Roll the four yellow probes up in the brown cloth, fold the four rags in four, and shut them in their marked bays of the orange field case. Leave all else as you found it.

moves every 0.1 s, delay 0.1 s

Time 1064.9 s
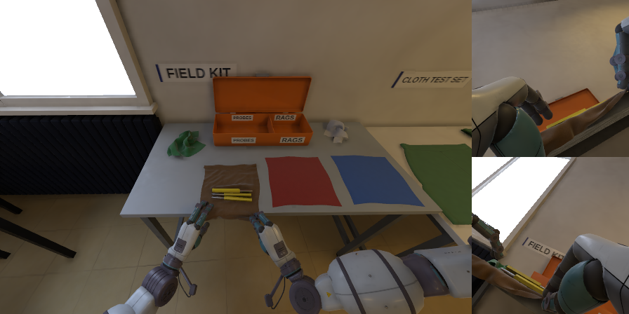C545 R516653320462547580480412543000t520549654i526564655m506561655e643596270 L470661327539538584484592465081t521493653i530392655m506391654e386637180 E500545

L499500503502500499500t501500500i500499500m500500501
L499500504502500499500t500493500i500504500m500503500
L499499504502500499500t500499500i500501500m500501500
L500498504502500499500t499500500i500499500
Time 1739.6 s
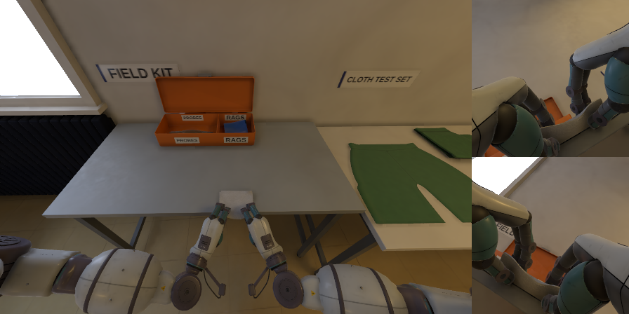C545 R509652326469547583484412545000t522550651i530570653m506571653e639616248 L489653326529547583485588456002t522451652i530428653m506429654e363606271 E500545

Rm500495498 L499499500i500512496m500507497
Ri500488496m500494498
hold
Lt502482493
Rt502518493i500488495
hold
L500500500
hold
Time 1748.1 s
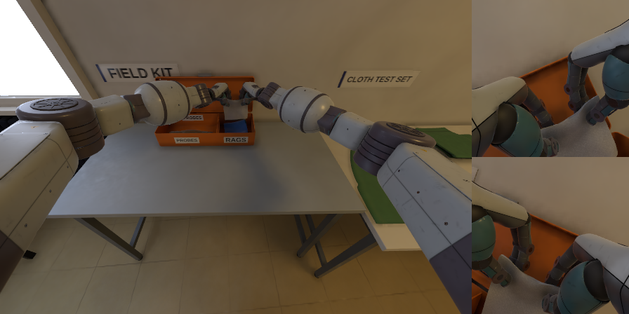C545 R508610467470584545483449584000t522550652i531570653m506570654e591569324 L488611467529584545483551416001t522451652i529429653m505430654e405556327 E500545

R502507500 L498509499
R502507500 L497509499
R502507500 L497508500
R502508499 L498508500
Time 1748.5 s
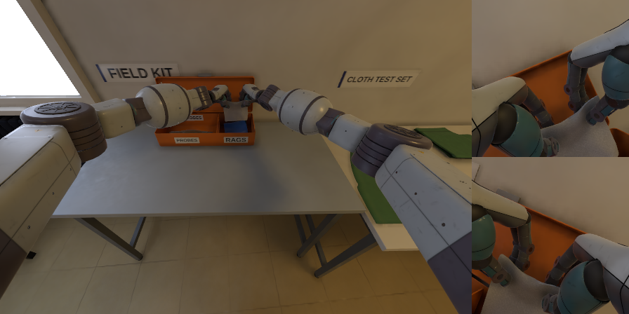C545 R508613467470584545482449584000t522550652i531570653m506570654e591571324 L488614467529584545483551416001t522451652i529429653m505430654e406558327 E500545

R502508499 L498508499
R502508499 L498508499
R502507499499500500500 L498508498499500500500
R502508498 L498508498
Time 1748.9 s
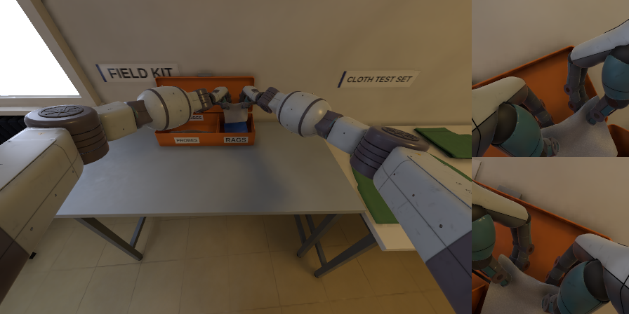C545 R508615467470584545482449584000t522550652i531570653m506570654e590572324 L488616467529584545483551416001t522451652i529429653m505430654e406560327 E500545

R502507498498500499500 L498508498498500501500
R502508497 L498508497
R503506498498500500500 L498507497498499500500
R503508496498500500500 L498508496498499500500
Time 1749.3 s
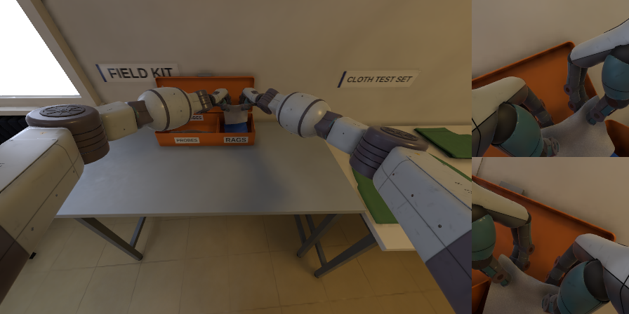C545 R508617467470585543482450585000t522550652i531570653m506570654e590572324 L488618466529585543483549415001t522451652i529429653m505430654e407559327 E500545

R503506497498500499500 L498507496498500501500
R502507496498500499500 L498507496498500501500
R502507496498500500500 L498507496497500500500
R502507495497500500500 L497507496e500492502
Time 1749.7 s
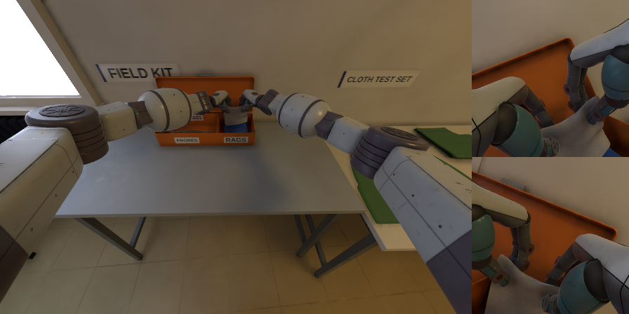C545 R508620465470586541482453586000t522550652i531570653m506570654e590572324 L488620465529586541484547413001t522451652i529429653m505430654e406559327 E500545

R502506496497500499500 L498506496498500501500e500491501
R502505496497500499500 L498506495497500501500e499493501
R503506495 L498507495e499495501
R502507495498500500500 L498507495497500501500e499495500
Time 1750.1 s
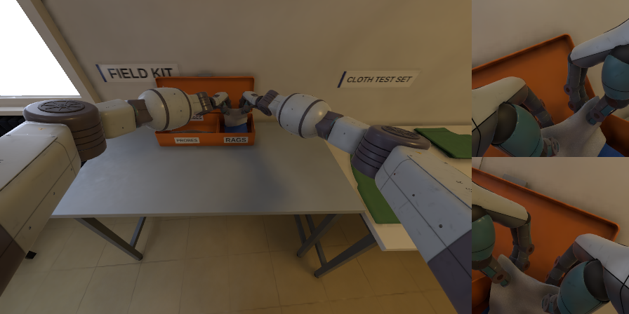C545 R508622464470588538482456588000t522550652i531570653m506570654e591571324 L488622463530587538484544412001t522451652i529429653m505430654e406556327 E500545

R502506496497500500500 L498506496497500501500e500495500
R502505496497500499500 L498506495497500500500e500494501
R502506496497500499500 L498508495497500500500e500495501
R502506496 L498507495497500501500e500495501
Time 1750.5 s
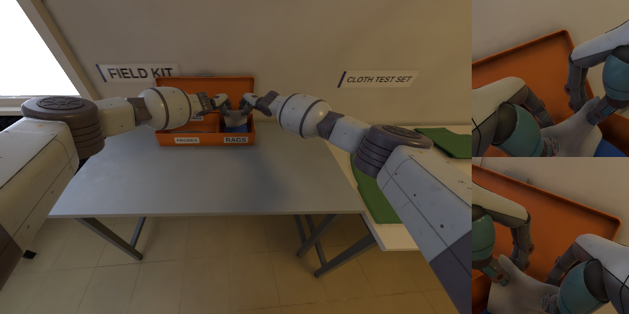C545 R508624462470589535482459589000t522550652i531570653m506570653e591571324 L488624462530589535484541410001t522451652i529429653m505430654e407555327 E500545

R503505496497500500500 L498506495497500501500e500494501
R503505495 L498506495497500501500e500494500
R503504496497500499500 L498505495497500501500e500494501
R502506495497500499500 L498506495497500501500e500494501
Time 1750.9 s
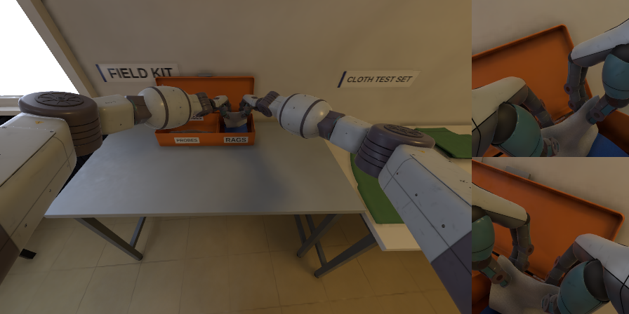C545 R508625460470590532482462591000t522550652i531570653m506570653e592570324 L488626460530590532483537409001t522451652i529429653m505430654e407552328 E500545

R502506495497500499500 L498507494497500500500e499494500
R503506495497500500500 L497506495497500500500e500494500
R502505496497500500500 L497506495497500501500e500494500
R503506495 L498506495497500501500e501494501
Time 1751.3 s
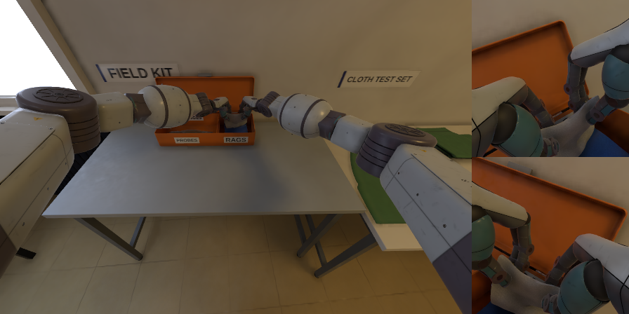C545 R508627458470591528482465592000t522550652i531570653m506570653e592570324 L488628458530591529483535408001t522451652i529429653m505430654e407550328 E500545

R503506495497500499500 L498507494497499501500e500495501
R503505495 L497505495
R502504495498500499500 L497506494498500500500
R502506494497500499500 L497507494497500500500
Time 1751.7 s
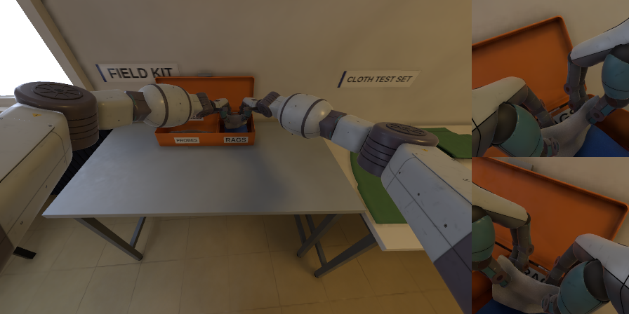C545 R508628456470592525482468593000t522550652i531570653m506570653e593569324 L488629456529592526484532406001t522451652i529429653m505430654e407549328 E500545

R503505496 L497506495497500501500
R503505495498501500500 L498506494497500501500
R503506494498501500500 L498506494
R503505495498500500500 L497505494498500501500
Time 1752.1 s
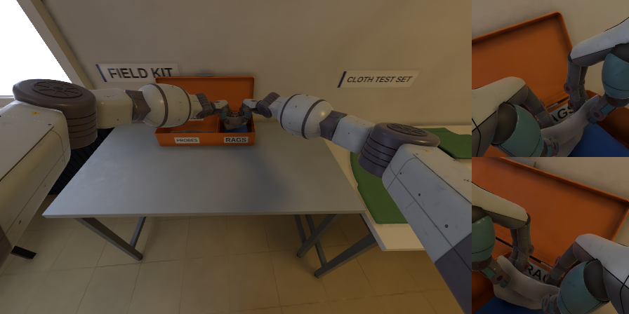C545 R508630454470593523482471594000t522550652i531570653m506570653e594570323 L488631454530593523484528405001t522451652i529429653m505430654e407547328 E500545

R502504495498500499500e503496500 L497505494498500501500
R502505494498500499500 L497505494498500500500
R503505494498500499500 L497506494498500500500
R503505494497500500500 L497506494498500501500
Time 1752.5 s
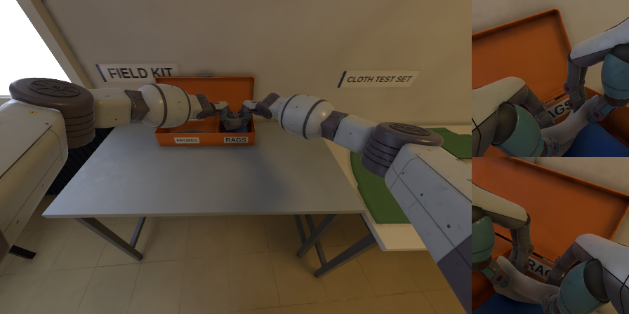C545 R508631452471593521482473595000t522550652i531570653m506570653e595569323 L488632452530593521484526405001t522451652i529429653m505430654e406547328 E500545

R503504495 L498505494498500501500
R503504496 L498504495498500501500
R503504497499500499500 L497504496
hold
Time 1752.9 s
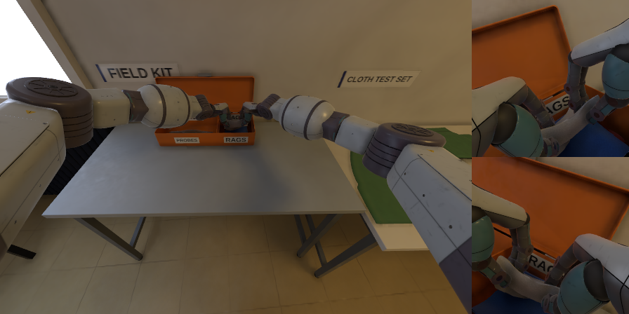C545 R508632450470594518482476595000t522550652i531570653m506570653e596569323 L488633450530594519484524404001t522451652i529429653m505430654e406546328 E500545

hold
hold
hold
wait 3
R502502498 L497503498499500501500
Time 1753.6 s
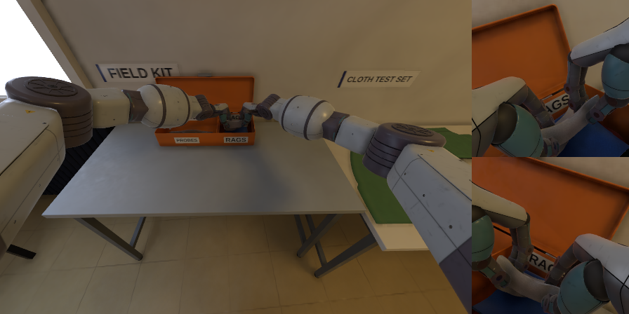C545 R508632450471594518482476596000t522550652i531570653m506570653e596569323 L488633450530594518484524404001t522451652i529429653m505430654e406546328 E500545

R502503497499500500500 L497504497
R503504496 L497504496499500500500
R503504495498500500500 L497505495498500500500
R503504495 L496505495
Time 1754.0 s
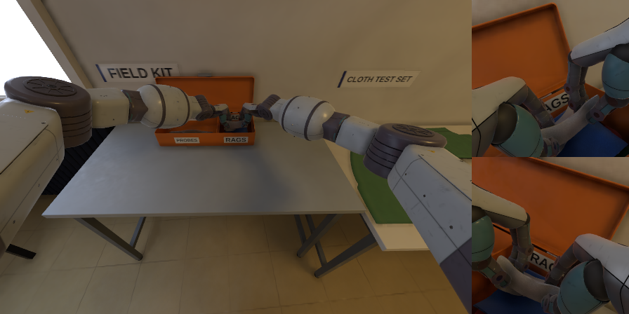C545 R508633449470594517482477596000t522550652i531570653m506570653e596569323 L488634449530594517484523404001t522451652i529429653m505430654e405546328 E500545

R503503496 L496505495498500501500e499496500
R503503497499500499500 Le499497499
L497503497
hold
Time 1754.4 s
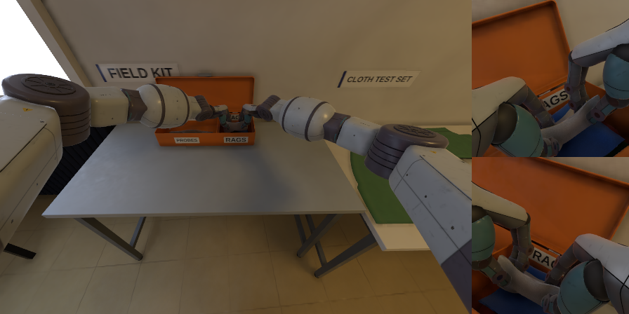C545 R508634447470594515482479596000t522550652i531570653m506570653e597569322 L488634447530594515484521404001t522451652i529429653m505430654e405545328 E500545

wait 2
Rt502517494i499489496 Lt502483494i500511496m501506498
R504502499t501513496i499492498m500496499 Lt502487495i500509497m501505498
R504502498499500500500t501511497m500497499 L497503498499500501500t501488496i500508498m501504499
Rt500507497i499494498m500498499 Lt501492497i500506498m500502499
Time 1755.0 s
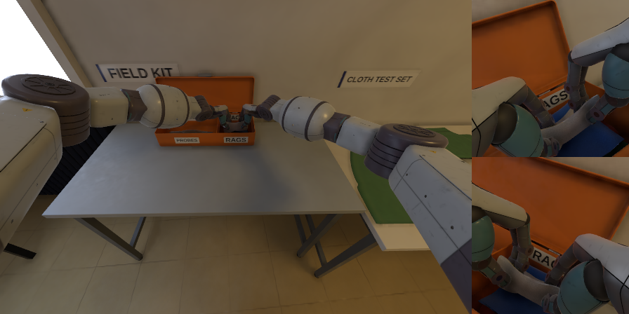C545 R508634447470594515482479596000t522550652i531571654m506570654e597569322 L488635447530594515484521404001t522451652i530429654m506430654e405545328 E500545

R504502499499501499500t500501499i499498499m500501500 L497503498498500501500t500499500i500502500m500499500
R504502499498501499500t499492501i500504501m500505501 L497504498t499508501i500496500m500494500
R503502498t499494502i500502501m500502501 L498503498t498506501i500499500m500497500
Rt499491501i500505500m500505500 L499503497498500500500t499509501i500495501m500495501
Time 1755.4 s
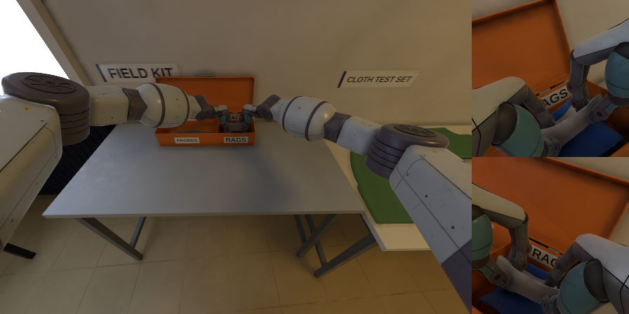C545 R509634447471595513483481597004t522547652i530571654m506572654e597569322 L487635447529595514484519403005t523453652i530428654m506428654e405544328 E500545

R500501498499500500500t500498500i500501500m500501500 Lt500503500i500498500m500498500
R500500498498500500500t500496500i500504500m500504500 L500501498t500505500i500495500m500495500
Rt500494500i500506500m500506500 L501501498499500500500t500506500i500493500m500493500
R500501499t500493500i500507500m500507500 Lt500506500
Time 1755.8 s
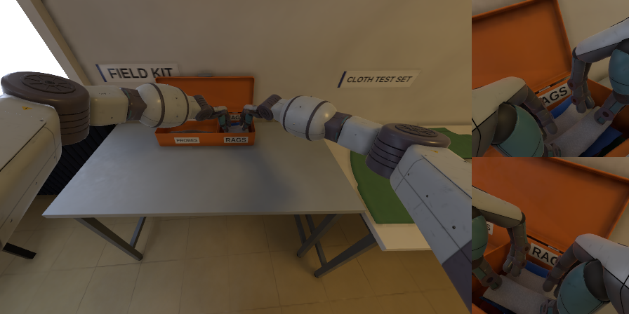C545 R509634446470595512483483597014t521541653i530575655m506576655e597569322 L487636446529595512484517403017t521461653i530424654m506423654e405544328 E500545

Ri500505500
hold
Ri500501500
hold
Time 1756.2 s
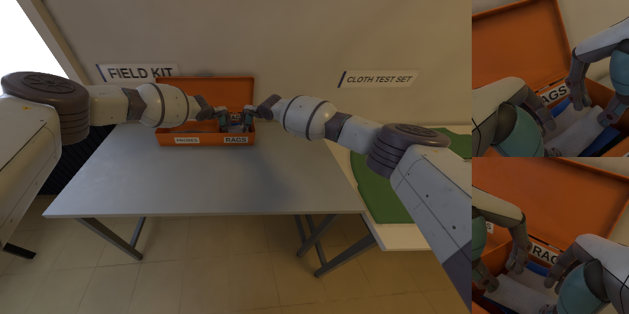C545 R509635446471595511483483597028t521534653i530582655m506582655e597569322 L487636446529595511484517403028t521466653i530418655m506417655e405544328 E500545

hold
R500499500499500500500 L500499499499500500500
R500498499 L500497499
R500495498498500500500t500499500i500501500m500501500 L500495498498500500500t500501500i500499500m500499500
R500495497498500500500 L500495497
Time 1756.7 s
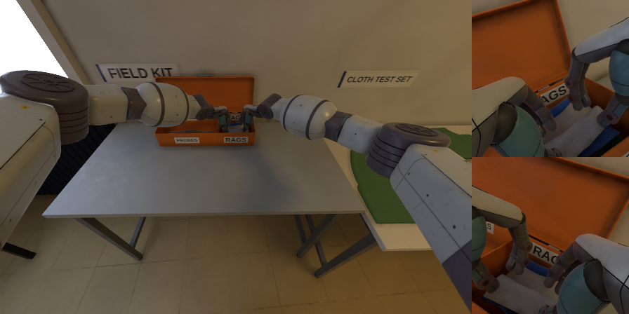C545 R509634445471595510483484597028t521534653i530582655m506583655e597568322 L487635445529595510484516403029t521466653i530417655m506417655e405544328 E500545

R499494497498499500500 L500495497498500500500
R499495497498499500500 L500495497498500500500e500493500
R499494498498500500500 L500495498498500500500
R500494498498500500500 L500494497498500500500
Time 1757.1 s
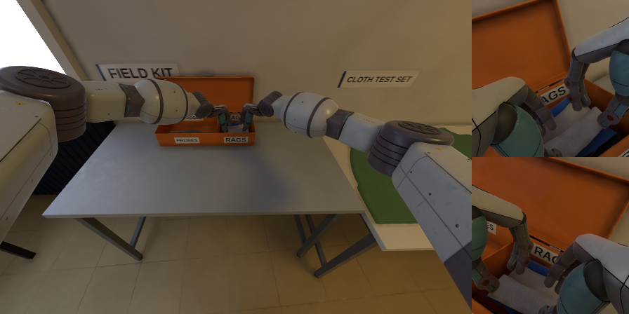C545 R509632444470595507482487597030t521533653i530583655m506583655e598567322 L487633444529595508484513402030t521467653i530417655m506416655e405542328 E500545

R500495497498500500500 L500496497498500500500
R500495497498500500500 L500494497498500500500
R499495497498500500500 L501494497
R500495498498500500500 L500494497498500500500
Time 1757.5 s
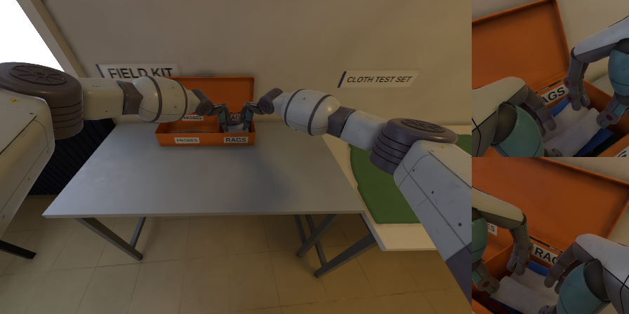C545 R509630443470595505482490598030t521533653i530583655m506583655e598566323 L487631443529595505484510402030t521467653i530417655m506416655e404540328 E500545

R500495498498500500500 L500495497
R500495498 L500495498498500500500
R500495497499500500500 L500494498
R500495498499500500500 L500494498499500500500
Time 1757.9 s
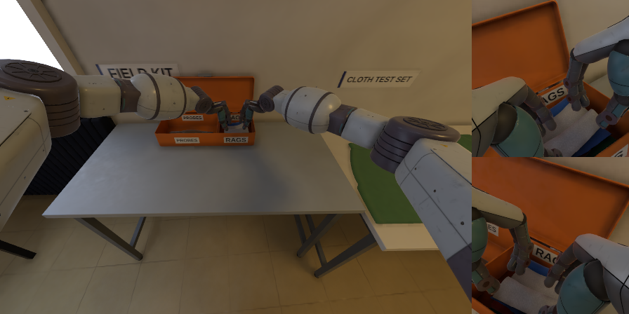C545 R509628442470595503482492598030t521533653i530583655m506583655e599565323 L487629442529596503484508402030t521467653i530417655m506416655e403539327 E500545

R500494498498500500500 L500495497499500500500
R500494498e501493501 L501495497498500500500
R500494498499500500500 L500495498
R500495497499500500500 L500494498499500500500
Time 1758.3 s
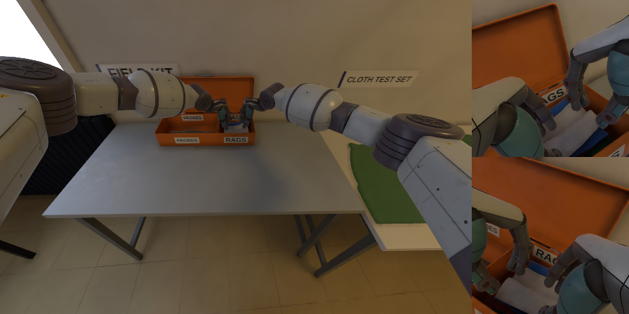C545 R509625441470596501482494598030t521533653i530583655m506583655e599563323 L487626441529596501484506401030t521467653i530417655m506416655e403538327 E500545

R500495497498500500500 L500495497499500500500
R500494498 L500494497
R500494498499500500500 L500494498498500500500
R500495498499500500500 L500494498e500495500
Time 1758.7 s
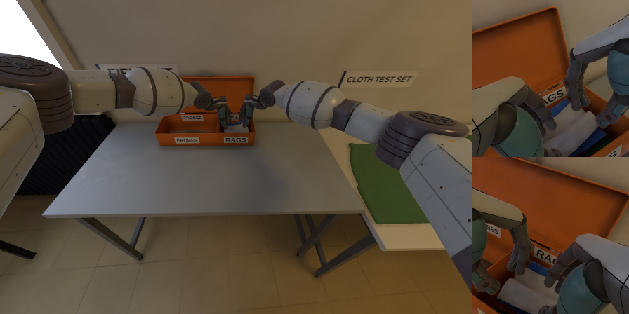C545 R509623440470596499482495598030t521533653i530583655m506583655e600561323 L487624439529596500484505401030t521467653i530417655m506416655e402536327 E500545

R501495498498500500500 L500495498e500495500
R501495499 L500494498499501500500e499496500
R502494499498500500500 L498495499498501500500
R502495499 L498495499498500500500
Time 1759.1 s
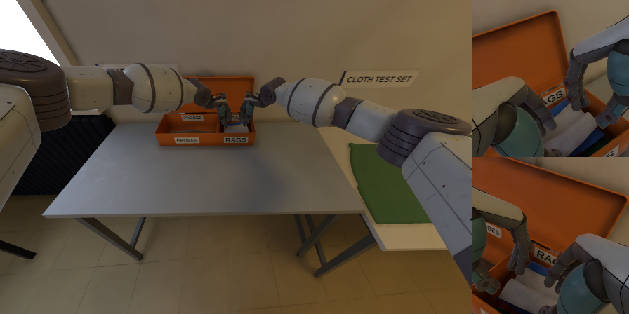C545 R509621439470595497482497598030t521533653i530583655m506583655e600560323 L487622439529596498483503401030t521467653i530417655m506416655e401534326 E500545

R502493500499500500500 L498494500498500500500
R502494500498500500500 L499493499498500500500
R502495500 L498494499498500500500
R502495501498500500500 L498494500498500500500
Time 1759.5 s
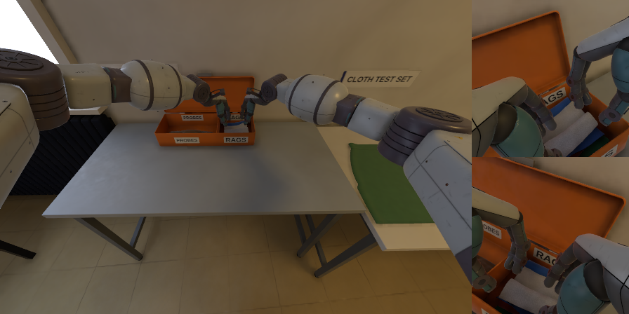C545 R510618438470595495482500598030t521533653i530583655m506583655e600559323 L486619438529596495484500401030t521467653i530417655m506416655e401534326 E500545

R503495501498500500500 L496495501498500500500
R503495501498500500500 L497495502498500500500
R503495501498500500500 L497495502498500500500
R503495501498500500500 L497495501498500500500
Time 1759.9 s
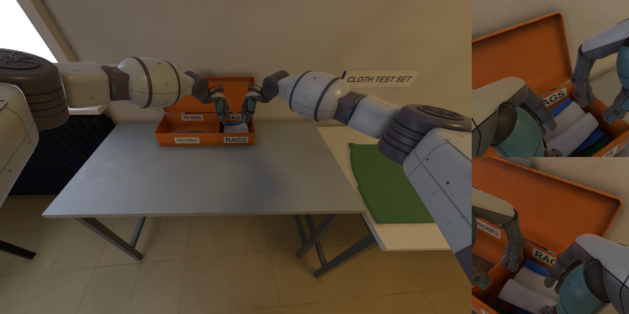C545 R511616439470595492482502598030t521533653i530583655m506583655e600558323 L485617438529595493484498401030t521467653i530417655m506416655e400534326 E500545

R503494502498500500500 L496495501498500500500
R503495501498500500500 L497495501498500500500
R503495501498500500500 L497495501498500500500
R503495501 L497495502498500500500
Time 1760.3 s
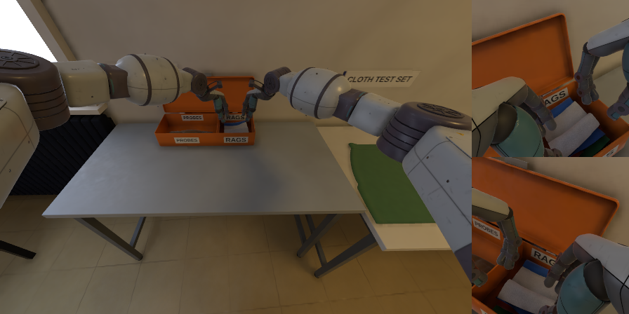C545 R512614439470595490482505598030t521533653i530583655m506583655e599557324 L484615439529595490484495401030t521467653i530417655m506416655e400534326 E500545

R503495502498500499500 L497495502
R503495502 L497495501498500500500
R503496501498500500500 L497496500
L498497500499500500500
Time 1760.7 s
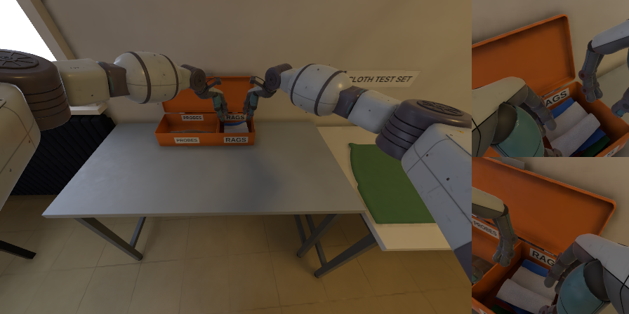C545 R513612440471595488482507598030t521533653i530583655m506583655e598556324 L483613439529595488484492402030t521467653i530417655m506416655e401534326 E500545

R500499500 L500499500
hold
hold
Rt500499500m500501500 L500501501t500501500
R500502501e499497501 L500502501
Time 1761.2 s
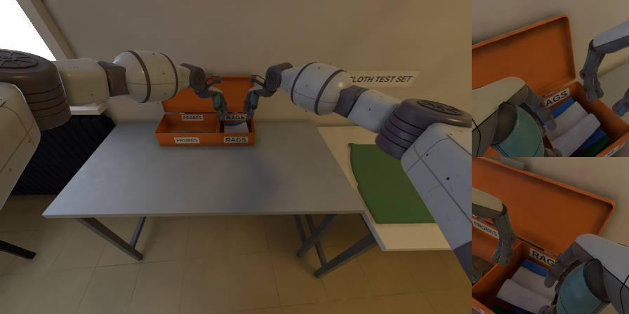C545 R514612439470595487482508598030t521533653i530583655m506583655e598555324 L482613439529595487484492402030t521467653i530417655m506416655e401534326 E500545

R499504502t500498500i500501500m500501500 L501504502t500502500i500499500m500499500
R499505503 L502505503
R498506503 L502505503i500499500m500499500e505501502
R499505504 L502505503e505501502
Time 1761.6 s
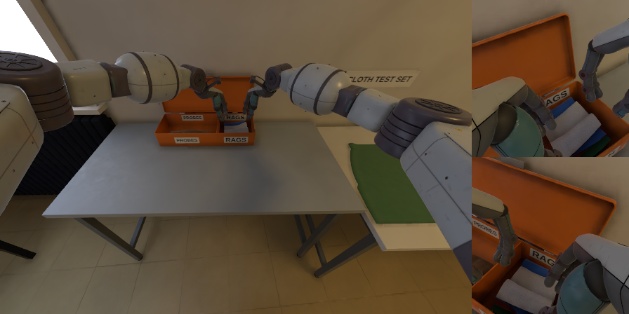C545 R513613440471595487482508598032t521531653i530584655m506584655e597555325 L483614440529595487484492402032t521469653i530416655m506416655e402535327 E500545

R498504503t501499500i500501500m500501500 L502504503t500501500i500498500m500498500e504501501
R499505503 L502506502
R499505503 L501505502i500499500
R498505503 L501505503
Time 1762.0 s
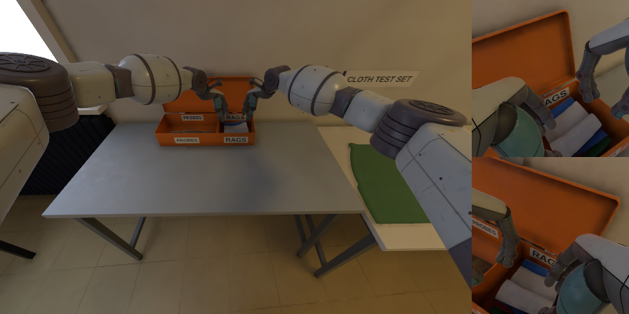C545 R513615441470595486482508598034t521530653i530585655m506585655e595556326 L483616441529595487484492402035t521469653i530414655m506414655e403536327 E500545

R497504503 L502505503
R498505503 L502505503t501501500i500499500
R499505504t500499500i500501500m500501500 L502505503t501502500m500499500
R499505503 L501505503
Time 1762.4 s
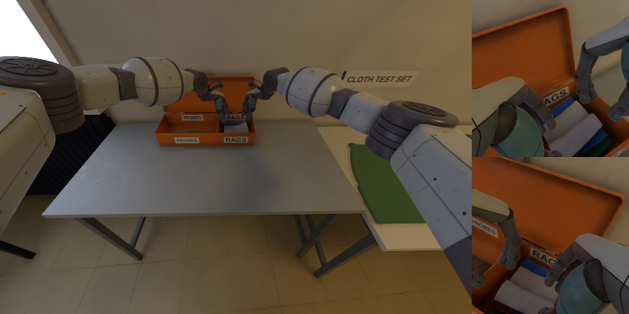C545 R512617443470595486482508598034t522530653i530585655m506585655e593557326 L484618442529595487484492402036t521470653i530414655m506414655e405537328 E500545

R498505503 L502506502t500501500
R499505503501500500500 L502505503
R498505503 L502505503
R498505503t500499500i500502500m500501500 L502505503t500501500i500499500m500499500
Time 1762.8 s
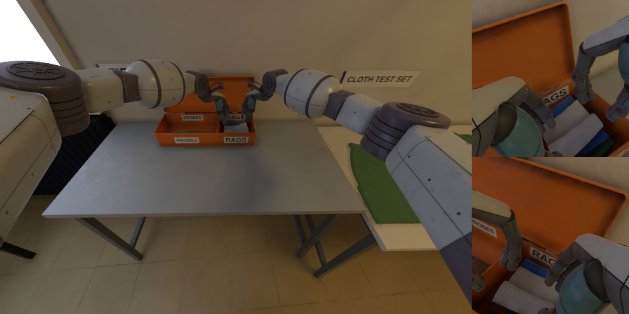C545 R511619444470595487482508598036t521530653i530586655m506586655e592558327 L485620443529595487484492402038t522471653i530413655m506413655e407539328 E500545

R498505503 L502505503
R498505503 L501505503i500499500
R499505503 L501506503
R499505504 L501506502
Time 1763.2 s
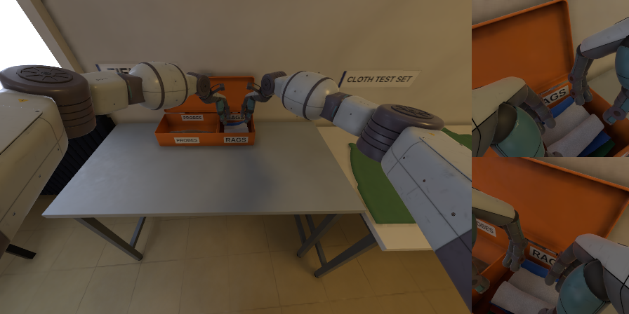C545 R510621445470595487482508598038t521529653i530588655m506587655e589560327 L486622444529595487484492402040t522472653i530412655m506412655e409541329 E500545

R499505503 L502505502500500499500t500501500i500499500m500499500
R498505503t500499500m500501500 L502505503
R498505503 L502505503
R498505503 L502506502
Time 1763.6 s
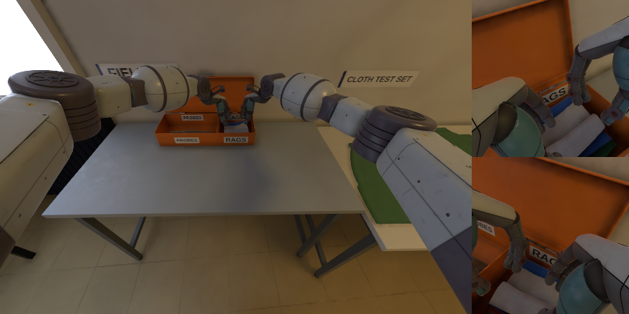C545 R510623447470595487482508598038t521529653i530588655m506587655e587561328 L486624445530594487484492402041t521473653i530411655m506411655e410544329 E500545

R499505503 L501506502
R499505503 L501506502
R499506502 L501505503
R498506502 L501505502
